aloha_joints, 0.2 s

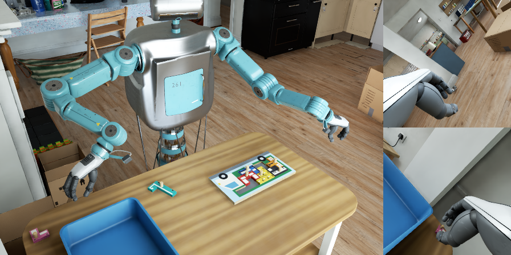R joints 61 80 -69 109 27 -97 110, 434 -579 943, 6 -31 -95, 20 -93 32, 25, tips 16 27 124, 21 67 125, 4 67 126. L joints 60 15 -16 50 -25 -89 66, 634 449 895, -6 22 -97, -33 -92 -19, 25, tips 15 -27 124, 22 -67 125, 4 -67 126. Torso joints 301. Base. Camera 1288 -710 1706, -71 46 -54, 54 84 0
[1.052, 0.269, -0.278, 0.870, -0.435, -1.557, 1.155, 0.26, 0.015, -0.027, 0.124, 0.022, -0.067, 0.125, 0.004, -0.067, 0.126, 1.058, 1.392, -1.206, 1.903, 0.463, -1.695, 1.921, 0.26, 0.016, 0.027, 0.124, 0.021, 0.067, 0.125, 0.004, 0.067, 0.126, 0.301, 0.000, 0.000, 0.000]

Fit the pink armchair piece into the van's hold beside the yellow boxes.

[1.053, 0.268, -0.279, 0.868, -0.436, -1.556, 1.155, 0.26, 0.015, -0.027, 0.124, 0.021, -0.066, 0.125, 0.004, -0.066, 0.126, 1.042, 1.422, -1.184, 1.756, 0.491, -1.626, 1.909, 0.27, 0.015, 0.026, 0.124, 0.021, 0.067, 0.125, 0.004, 0.067, 0.126, 0.301, 0.000, 0.000, 0.000]
